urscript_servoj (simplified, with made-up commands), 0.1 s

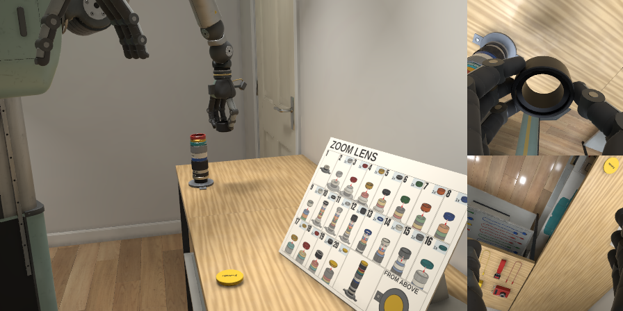R joints 135 -2 -116 82 -71 48 81, 515 45 1348, 0 0 -100, 0 100 0, 126, tips 0 -75 145, 23 74 147, 0 74 147, -23 74 147. L joints 6 127 -106 102 8 26 -101, -13 709 1079, 0 0 -100, 100 -8 0, 52, tips 0 33 144, 23 -27 146, 0 -36 147, -23 -28 146. Torso joints 922. Base. Camera 1231 -270 1363, -75 61 -24, 64 77 -5
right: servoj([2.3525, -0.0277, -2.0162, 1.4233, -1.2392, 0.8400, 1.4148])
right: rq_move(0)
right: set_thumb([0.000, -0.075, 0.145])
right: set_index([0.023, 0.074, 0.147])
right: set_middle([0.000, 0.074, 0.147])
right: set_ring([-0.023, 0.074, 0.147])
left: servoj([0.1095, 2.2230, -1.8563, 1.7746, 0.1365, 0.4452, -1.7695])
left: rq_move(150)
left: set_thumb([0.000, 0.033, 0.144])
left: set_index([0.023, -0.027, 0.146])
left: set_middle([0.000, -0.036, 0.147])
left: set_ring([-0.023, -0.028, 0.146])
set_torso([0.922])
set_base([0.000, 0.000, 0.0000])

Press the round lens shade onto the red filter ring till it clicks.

right: servoj([2.3524, -0.0287, -2.0167, 1.4223, -1.2390, 0.8398, 1.4145])
left: servoj([0.1359, 2.2785, -2.0108, 1.8277, 0.2254, 0.4532, -1.8424])
left: rq_move(180)
left: set_thumb([0.000, 0.008, 0.137])
left: set_index([0.023, -0.016, 0.143])
left: set_middle([0.000, -0.018, 0.143])
left: set_ring([-0.023, -0.015, 0.143])
set_base([0.000, 0.000, -0.0006])
